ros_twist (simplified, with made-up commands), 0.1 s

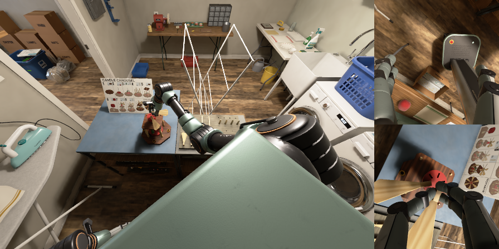R 665 -188 1069, 39 28 -88, 92 -20 34, 0, tips 0 -10 145, 12 6 146, -12 9 148. L 226 256 1011, 0 4 -100, -3 -100 -4, 126, tips 0 75 145, 12 -74 147, -12 -74 147. Base. Camera 110 -43 1684, 45 -35 -82, -61 -79 0

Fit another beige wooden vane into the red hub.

right_twist: {linear: {x: -0.003, y: 0.000, z: -0.011}, angular: {x: 0.00, y: 0.00, z: 0.00}}
right_gripper: {position: 0.000}
right_thumb: {thumb_x: 0.000, thumb_y: 0.000, thumb_z: 0.000}
right_index: {index_x: 0.000, index_y: 0.000, index_z: 0.000}
right_middle: {middle_x: 0.000, middle_y: -0.020, middle_z: -0.007}
left_twist: {linear: {x: 0.000, y: 0.000, z: 0.000}, angular: {x: 0.00, y: 0.00, z: 0.00}}
left_gripper: {position: 0.126}
left_thumb: {thumb_x: 0.000, thumb_y: 0.000, thumb_z: 0.000}
left_index: {index_x: 0.000, index_y: 0.000, index_z: 0.000}
left_middle: {middle_x: 0.000, middle_y: 0.000, middle_z: 0.000}
cmd_vel: {linear: {x: 0.000, y: 0.000}, angular: {z: 0.00}}
